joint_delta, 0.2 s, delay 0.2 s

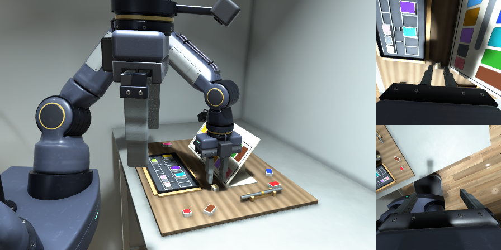R joints -37 -2 -14 97 -19 93 23, 340 -201 287, 0 0 -100, 0 -100 0, 110. L joints -7 36 8 97 -29 56 142, 477 132 49, 0 0 -100, 94 34 0, 27. Torso joints 430. Base. Camera 385 -518 406, 2 95 -31, 100 -1 4

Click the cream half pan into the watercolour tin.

L498520491505491480508500 B500500500
